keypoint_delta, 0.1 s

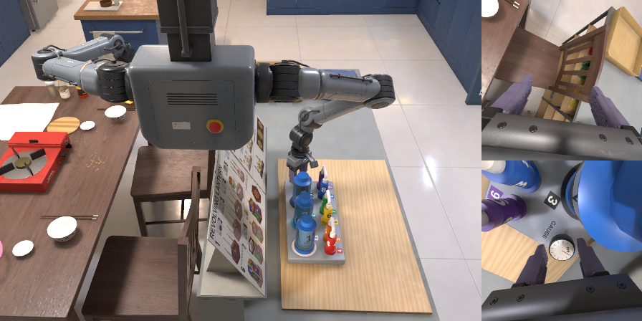R 200 1210 1301, 0 100 0, -74 0 -67, 50. L -432 976 1706, 24 83 51, 92 -36 14, 94. Base. Camera 1304, -2 65 76, 100 2 0

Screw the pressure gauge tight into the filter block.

R500500500473500518527500481 L500500500 B500500500
